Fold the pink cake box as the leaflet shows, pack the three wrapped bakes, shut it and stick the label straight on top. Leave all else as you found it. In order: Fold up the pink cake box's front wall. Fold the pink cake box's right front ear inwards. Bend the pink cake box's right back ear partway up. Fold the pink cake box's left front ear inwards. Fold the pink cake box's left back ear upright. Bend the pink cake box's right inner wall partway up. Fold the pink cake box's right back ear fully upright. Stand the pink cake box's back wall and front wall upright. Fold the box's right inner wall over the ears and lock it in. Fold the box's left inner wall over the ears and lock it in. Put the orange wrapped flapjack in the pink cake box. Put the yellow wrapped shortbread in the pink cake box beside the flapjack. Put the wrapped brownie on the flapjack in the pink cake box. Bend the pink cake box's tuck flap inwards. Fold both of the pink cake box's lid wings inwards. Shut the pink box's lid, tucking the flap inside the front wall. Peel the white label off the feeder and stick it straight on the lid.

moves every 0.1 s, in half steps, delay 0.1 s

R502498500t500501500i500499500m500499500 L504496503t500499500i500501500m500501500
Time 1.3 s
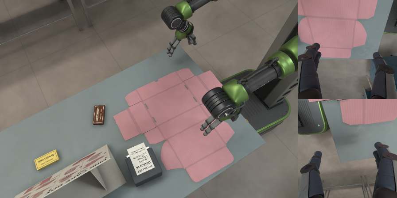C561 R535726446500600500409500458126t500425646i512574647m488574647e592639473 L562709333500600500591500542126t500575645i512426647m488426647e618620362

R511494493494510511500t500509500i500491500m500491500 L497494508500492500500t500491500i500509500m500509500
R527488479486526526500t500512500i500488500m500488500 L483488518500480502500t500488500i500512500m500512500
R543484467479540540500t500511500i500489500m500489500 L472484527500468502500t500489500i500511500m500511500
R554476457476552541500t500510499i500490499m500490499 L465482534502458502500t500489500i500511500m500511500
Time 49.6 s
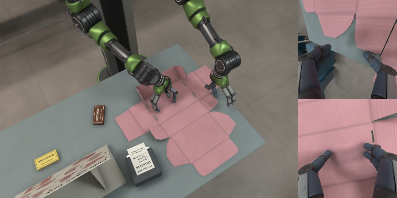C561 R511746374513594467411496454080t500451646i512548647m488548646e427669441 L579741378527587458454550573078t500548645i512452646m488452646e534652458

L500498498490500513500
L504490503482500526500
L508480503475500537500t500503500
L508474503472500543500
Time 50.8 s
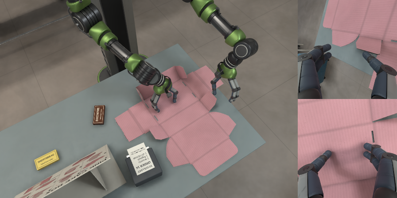C561 R511746374513593467411496454080t500451645i512548647m488548646e427669441 L575730375496579439437545563079t500548645i512452646m488452646e540654465

L413494440516498472500
L415502444518498470500
Rm500485501 L422518449518500472500
L431530455515500476500
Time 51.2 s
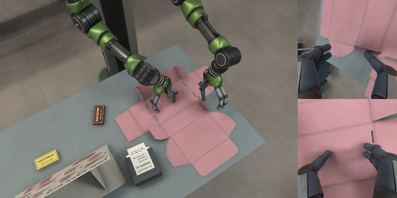C561 R510746374512594467411496454080t500450645i512548647m488547646e427669441 L561730366509584447443548567082t500551645i512452646m488452646e531655461

Rt500501501 L444544462510500483500t500499500
Rm500486501 L456550470
Rt500501501 L472540482
L487524492t500499500
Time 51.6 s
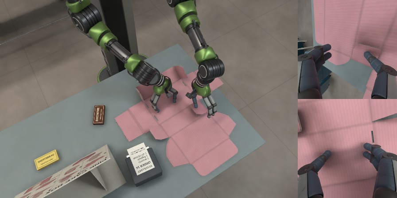C561 R511746374513594467411496454080t500450645i512548647m488547646e427669441 L552736361517586452448549570081t500551645i512452646m488452646e526650452

hold
Rm500486502 Lt500499500
Rt500502501
Rm500486502 Lt500499501
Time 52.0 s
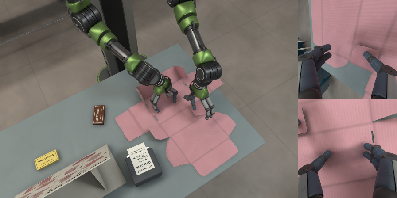C561 R511746374512594467411496454080t500451645i512548647m488547646e427669441 L551738360517586452448549570080t500550645i512452646m488452646e526649450

L510486503
Rm500487501 L523460511
L542440522
L558434534
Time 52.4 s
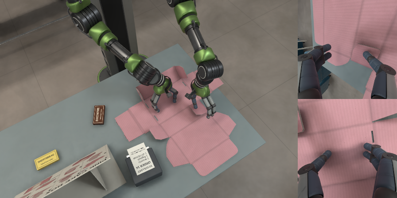C561 R511746374512594467411495455080t500451646i512548647m488547647e428669441 L553735361517586452448549570079t500549646i512452646m488452646e526650452

R494510499 L561438544499494504500
R487476494500496500500 L550442547500480512500t500500499
R474446484500490502500 L522448545499462520500
R463420475496482503500m500492500 L488460543499446526500
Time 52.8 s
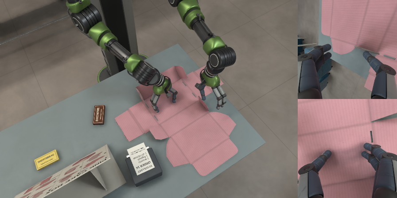C561 R510745374512594467412495454075t500451646i512548647m488540648e427669441 L562725367516587453442547567079t500549646i512452646m488452646e528655459

R448414465493474505500t500499499m500507499 L456474545498432530500
R437426455491466509500m500511499 L430488543496422532500
R427440442490456511500m500511499 L416500537496416534500
R417458428490448515500 L411508533496414534500
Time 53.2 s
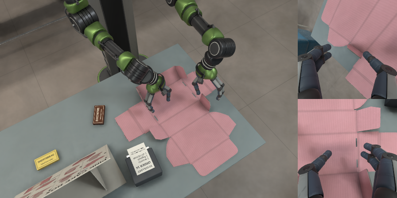C561 R502732368514593466419491441077t500451646i512548647m488543647e423670442 L556721374519589458415537539079t500549645i512452646m488452646e525661468

R408470419488440517500 L413516531496414534500
R402482416485434518500 L413524529496416532500
R404490421483432518500 L415532529494420529500
R409494425483432520500 L418538527495424526500
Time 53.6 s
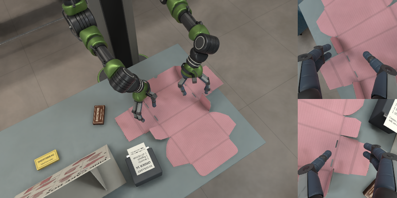C561 R487727355518592465444480419080t500451645i512548647m488547647e423669436 L542724379521592466402520494079t500549645i512452646m488452646e518667479

R416498432483432522500 L424548524493430521500
R425502440481432524500 L433556519495438520500
R436506447479434523500 L446562515496452516500
R445510456479434523500 L460562511496466512500
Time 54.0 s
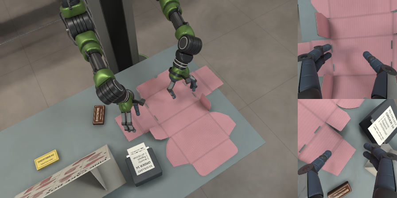C561 R474727344521590463481467408080t500451645i512548647m488547647e423666428 L530731383522593472410508457079t500549645i512452646m488452646e512670489

R454512464477436523500 L475564509497478506500
R460514470477436523500 L487562504
R465518473477440523500 L496556503
R469524474477446521500 L498544502
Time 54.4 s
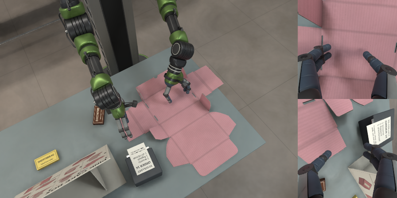C561 R467729337524588460518455413080t500451645i512548647m488547647e423665424 L526742384522594474416505446079t500549645i512452646m488452646e510671491

R475534473482454518500 L500534502
R482546471486466512500 L500530502
R487546474491478509500 L499526504t500501500
L501526504
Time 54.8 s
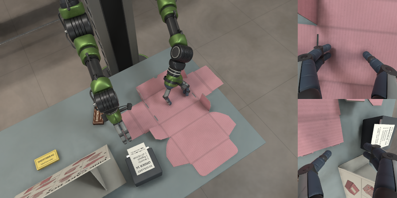C561 R463735333527587458543450425080t500451645i512548647m488547647e423664423 L526746383522594473416504446079t500548645i512452646m488451646e511670490

Lt500502501m500501501
hold
Lt500503501m500502502
hold
Lt500504501m500503502
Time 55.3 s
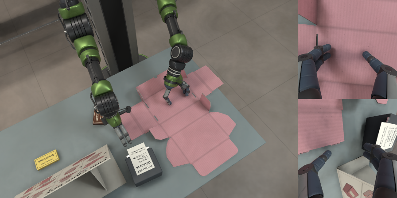C561 R462738331526586457546450427080t500451645i512548647m488547647e424663420 L526746383522594473416504446079t500548645i512452646m488451646e511670489

hold
R502500498 Lm500503502
R504500499 Lt500504501
Lm500503502
Lt500505501
Lm500503502
hold
Lm500503502
Lt500505500
hold
R502504498 Lt500506500
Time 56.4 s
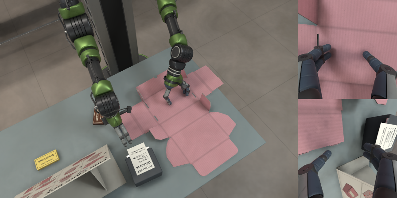C561 R462738331526586457546450427080t500451645i512548647m488547647e424663420 L526746383522594473416504446079t500548646i512452646m488452647e511670489

R502516498
R506528501
R513528506
R519518511 Lt500506500
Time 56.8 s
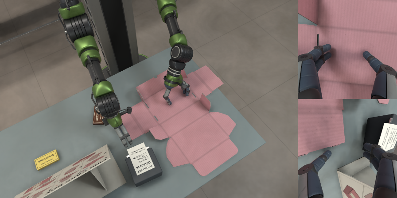C561 R463740332526586457546450427080t500451645i512548647m488547647e424663420 L526746383522594473416504445079t500548646i512452646m488452647e511670489

R517508510
R511504508503500496500
R504496503510500485500
R498486498518500472500
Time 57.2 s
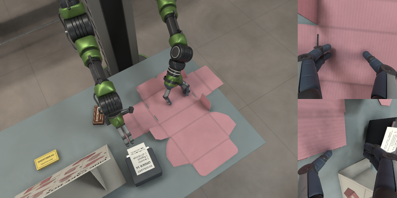C561 R464741332527586457546450427078t500453645i512548647m488547647e425663420 L526746383522594473416504445079t500548646i512452646m488452647e511670489

R497476496525502463500t500497501 Lt500507499
R496470497528502457500 Lt500508499
R500468500528502455500t500497500
R505466505528500455500 Lt500508500m500504501
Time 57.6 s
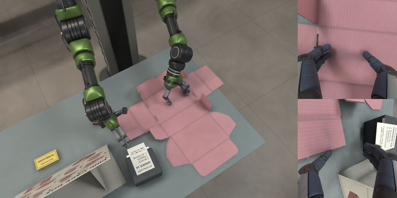C561 R462738331542584467537451421079t500452646i512548647m488547647e422662417 L526746383523594474416505445080t500548645i512452646m488451647e511670489

R515462508525500461500
R521460511520500468500
R526464516515502476500t500496500 Lm500504501
R528472518512502483500 Lt500508500m500504501
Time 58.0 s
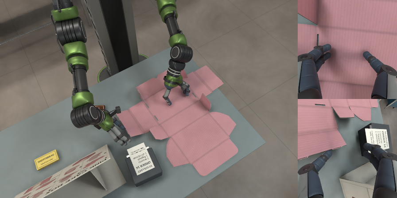C561 R464731333559578478529454416078t500452645i512548647m488547647e419660412 L526746383523594473416505445080t500549645i512452646m488451647e511670489

R530482518512508487500
R532488516515514490500 Lm500504501
R533486512520528488500
R531482506524538485500t500495500 Lt500507500
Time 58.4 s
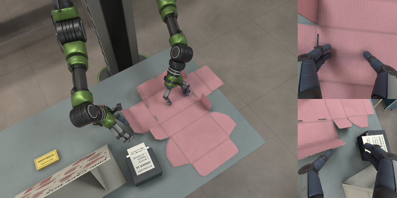C561 R468727335563575481522459412080t500451646i512548647m488547647e419660412 L526746383522594473416504445080t500549645i512452646m488452646e511670489

R532472504518532488500t500498500 Lt500507501
R535468509509520495500 Lm500504502
R543466512502508500500t500501500
R543468510497502504500
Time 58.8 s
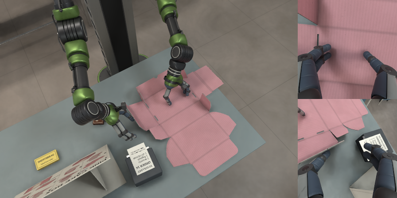C561 R474723336563574477506466406083t500448646i512548647m488547647e419661414 L526746383522594473416504445080t500549646i512452646m488452646e511670489

R531484494489490509500t500502500
R515502476480480515500
R501516460473470521500t500502500
R498522455471466522500
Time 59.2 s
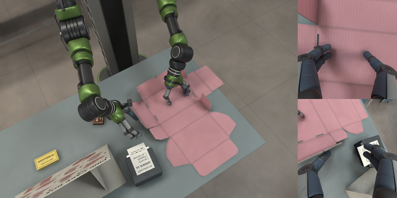C561 R478721335560576475513460409081t500449645i512548647m488547647e421661415 L526746383522594473416504445080t500550646i512452646m488452647e511670489

R513522461470464526500t500502500
R531520468468464528500
R544518472468464530500
R550518474467464532500 Lt500506499
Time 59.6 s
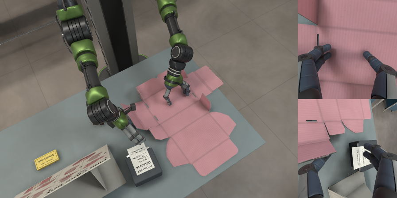C561 R480724329555580474536449422080t500451645i512548647m488547647e426657410 L526746383522594473416504445080t500549646i512452646m488452647e511670489

R551518479468464530500
R553522483470468526500
R552528491477472521500
R549536496482478516500 Lt500506500
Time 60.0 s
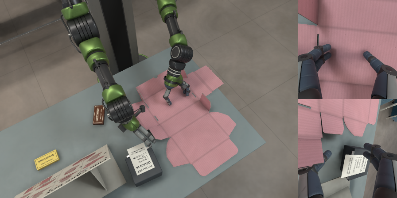C561 R487727325547583470559445440080t500451645i512548647m488547647e433654407 L526746383523594473416505445080t500549645i512452646m488452647e511670489

R544542504487484510500
R539548509488490502500
R528550514487494494500
R520550515487496488500
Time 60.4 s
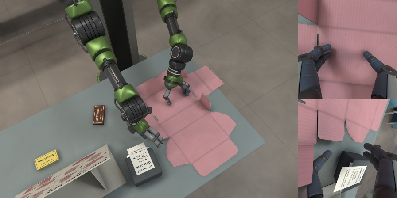C561 R494734326546583468567444451079t500451645i512548647m488547647e439650405 L526746383523594473416505445080t500549645i512452646m488452647e511670489

R511538511489498489500
hold
Lt500506501
hold
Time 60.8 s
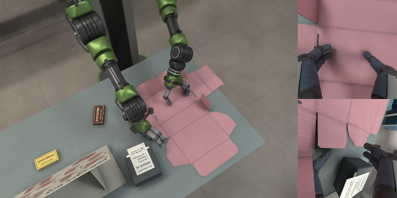C561 R497739327551579465565438455079t500451645i512548647m488547647e439652407 L526746383522594473416505445080t500549645i512452646m488452647e511670489

Lt500505501
Lm500504501
R494504503 L497528504 B501499501
R485504506500504500500 L491528505502502500500 B502498505
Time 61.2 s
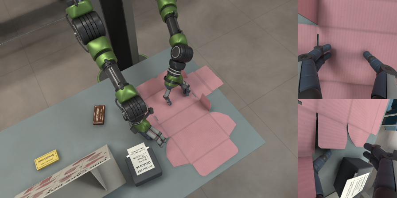C561 R497739327551579465565438455079t500451645i512548647m488547647e439652407 L526746383522594473416504445080t500549646i512452646m488452647e511670489

R475504509500506500500 L483528506502504500500 B505496510
R464504511500510500500 L477528507502506500500t500505500 B507494515
R454504512498512498500 L471528508500508500500 B509493518
R450504512498512498500 L469528508500510498500m500502502 B510493519
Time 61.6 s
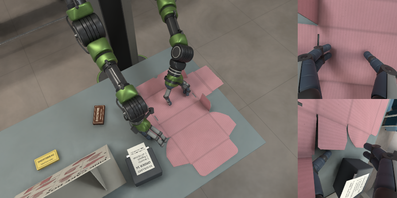C561 R497739328551579465565439455080t500451645i512548647m488547647e438654407 L527746383522594473417504445081t500551646i512452646m488453646e510670489

R450504513498512498500 L469528508500510498500t500503500 B510493518
R456502512500510500500 L473528506502508500500 B509493517
R462502511500510500500t500499500 L477528505502506500500t500502500 B507495513
R475502507 L485528504m500501502 B504497508
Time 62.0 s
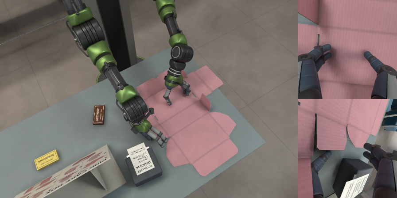C561 R497739327551579465565438456080t500451645i512548647m488547647e436660408 L527746383522594473417504445081t500551645i512452646m488453646e509671489

R485502504 L494528503500504500500t500502500
hold
Rt500501500
hold
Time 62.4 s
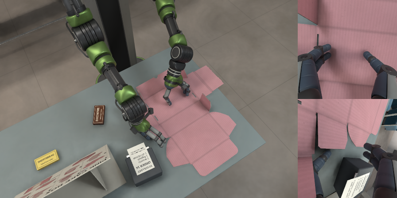C561 R497739327551579465564438455080t500450645i512548647m488547647e435662409 L526746383522594474417504445081t500549645i512452646m488451646e508671488

R500502502 Lt500502500
hold
Lt500503501
Lt500503501
Rt500499500 Lm500504501
hold
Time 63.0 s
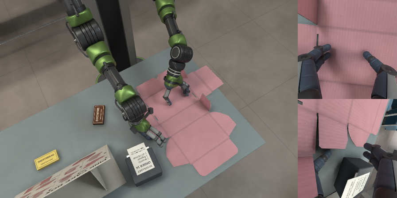C561 R496739327551579465564438455079t500451645i512548647m488547647e435662409 L526746383522594473417504445080t500549645i512452646m488451647e508671488

hold
R506502489508496501500 L500504500500500500500
R509504477516492500500 L500508500m500505502
R512504467520490501500
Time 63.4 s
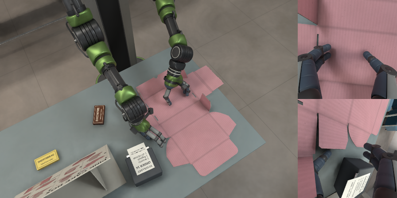C561 R497740327551580467565439454080t500451645i512548647m488547647e435661408 L526746383522594473417504445080t500549646i512452646m488451647e508671489

R512504469522490499500 L500510500
R516500486517492496500
R522496503511496491500
R526492516508500489500 Lt500501500
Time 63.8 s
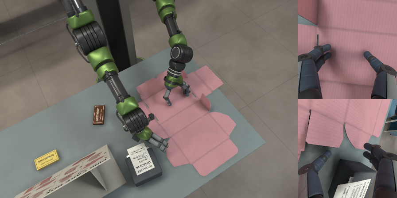C561 R499740323553582479567444451080t500451645i512548647m488547647e441653396 L526746383523594474417504445081t500550646i512452646m488452647e508671488

R529488522506502489500
R529472522506500489500 Lm500504500
R529456522505502491500
R534446521506508497500 Lt500500499
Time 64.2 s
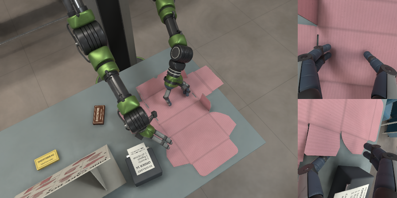C561 R504738326558579481563442449080t500451645i512548647m488547647e441653397 L526746383523594473417504445081t500550646i512452646m488452647e508671489

R539448523507520505500
R544460530507530511500t500501500
R548472537506540513500 Lt500499500
R552488545504546513500
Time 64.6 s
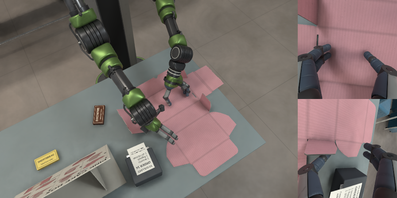C561 R510730329554581478558445440080t500450645i512548647m488547647e442655400 L526746383523594474417505445081t500550645i512452646m488452646e508671488

R554504550502548512500 Lt500499501
R554520550501544510500
R551534543501536508500 Lt500498501
R546548534501524506500 Lm500505501
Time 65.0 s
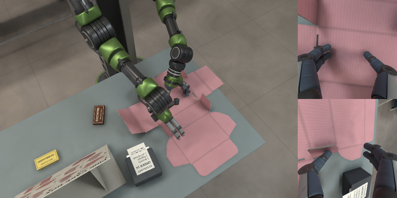C561 R518731336541585467545449426079t500452645i512548647m488547647e447655405 L526746383523594473417504445081t500550645i512452646m488452646e508671489

R539552527
R524542519
R513524512t500499500
Lt500497500
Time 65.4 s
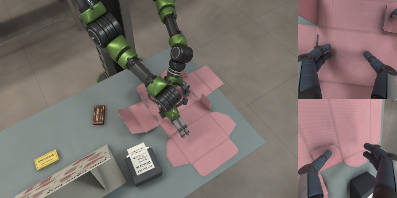C561 R524738340536586464540451423079t500452645i512548647m488547647e453652404 L526746383522594473417504445081t500550646i512452646m488452647e508671489

hold
hold
Rt500498500
R495486495t500508500i500492500m500492500 L499512504t500497500
R480458485t500512500i500488500m500488500 L499516504m500506500
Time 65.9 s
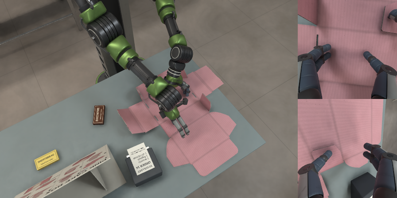C561 R524739341536586464540451423078t500452645i512548647m488547647e454651404 L526746383523594473417504445081t500550645i512452646m488451647e508671488

R461434473t500512500i500488500m500488500 L499520504
R441430462t500512500i500488500m500488500 L499522504
R433436461504508499500t500512500i500488500m500488500 L501524504
R434442467513522496500t500512500i500488500m500488500 Lt500497501m500507501
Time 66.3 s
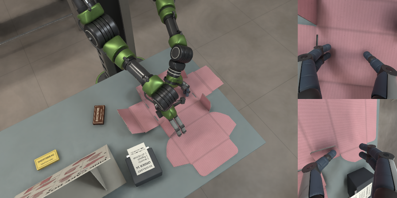C561 R520731337537586464540451423054t500465645i512536647m488535647e449655406 L526746382522594473417504445081t500549645i512452646m488451646e508671488

R446450479521540493500t500501500i500499500m500499500 L501524504m500508502
R460466495526558489500t500508498i500493498m500493498
R477482505530572488500t500503500i500496500m500496500
R490498515532584488500t500505500i500495500 Lm500509502
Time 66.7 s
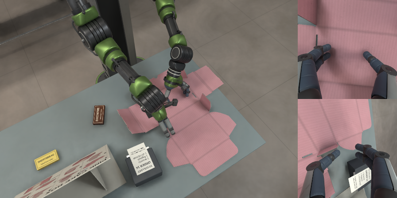C561 R510722333534588466524457413037t500473645i512527647m488527647e443657405 L526746382522594473417504445081t500549645i512452646m488450646e509671488

R495506520534592486500t500499501i500499501m500500501
R499512524534596486500t500510497i500493498m500493498 Lm500510502
R501512524534596486500t500501500i500498500m500498500
R501514524534596486500t500506499i500495499m500495499
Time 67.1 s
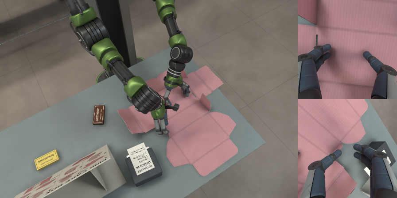C561 R508722336524592467476473407027t500478645i512522647m488522646e440659407 L526746382522594473417504445081t500549645i512452646m488450646e509671488

R501516522534592486500t500496502i500501501m500501501 Lm500510502
R502522518532586488500 Lm500511502
R502530512526570489500t500496501 Lt500498501
R505542505517552492500
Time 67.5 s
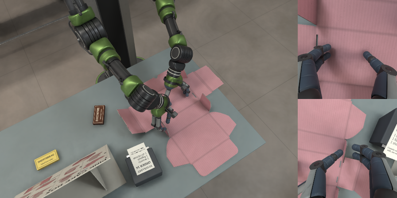C561 R508725340515596475431492428023t500480645i512520646m488520646e437662411 L526746382523594473417504445081t500549645i512452646m488451646e509671488

R506554497511532495500
R507564491506518497500 Lm500511501
R508556489 Lm500512501
R505538493
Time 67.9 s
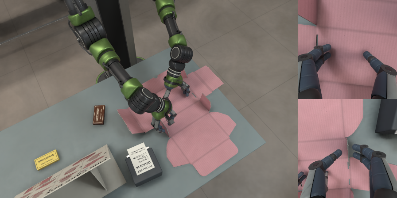C561 R509733340513597480416500446025t500478646i512520647m488520647e437662410 L526746382523594473417504445081t500549646i512452646m488451647e509671488

hold
Lt500497501
hold
Lm500512501
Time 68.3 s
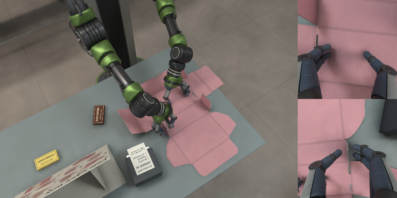C561 R509737340513597480415501447025t500478646i512520647m488520647e439661409 L526746383522594473417504445081t500549646i512452646m488451647e509671488

Rt500505500i500496500m500496500
Ri500495500m500495500 Lm500513501
Rt500505500i500495500m500495500
Rt500505500i500495500m500495500
Rt500505500i500495500m500495500
